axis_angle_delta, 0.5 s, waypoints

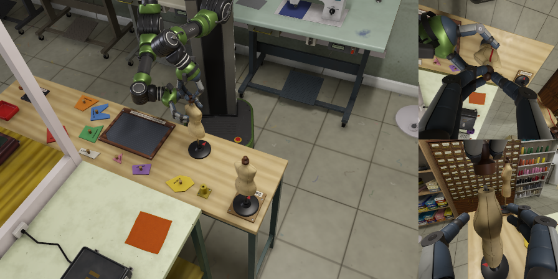R 687 -26 246, 58 80 -17, 81 -59 0, 66, tips 0 -42 146, 12 41 147, -12 41 147. L 693 -21 341, 3 -2 -100, 24 97 -1, 6, tips 0 13 145, 12 -10 146, -12 -10 147. Base. Camera 1709 183 1338, -62 -10 -78, -5 100 -8

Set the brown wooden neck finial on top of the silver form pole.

right position: 0.0 0.0 0.0; gripper: 6.6; thumb: 0.0 0.0 0.0; index: 0.0 0.0 0.0; middle: 0.0 0.0 0.0
left position: -0.1 -0.2 -0.7; rotation: 0.54 0.80 -0.27 2.1; gripper: 0.0; thumb: 0.0 -0.7 -0.2; index: 0.0 0.6 -0.2; middle: 0.0 0.7 -0.2
base: 0.0 -0.1 0.0
